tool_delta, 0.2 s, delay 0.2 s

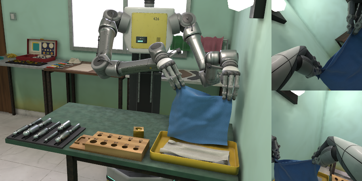R 185 266 1021, 44 76 -48, -23 -43 -88, 0, tips 17 43 136, 25 54 136, 6 54 137, -11 52 131. L 365 302 990, -11 87 -49, 18 50 85, 0, tips 17 -41 135, 26 -53 135, 7 -53 136, -11 -51 132. Base. Camera 1303, 1 28 96, 100 -2 0

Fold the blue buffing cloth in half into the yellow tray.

R491510512500499500500t502519493i497490496m500493496r500500500 L502485518500500500501t502481493i497509497m499507497r500499500 B500500500
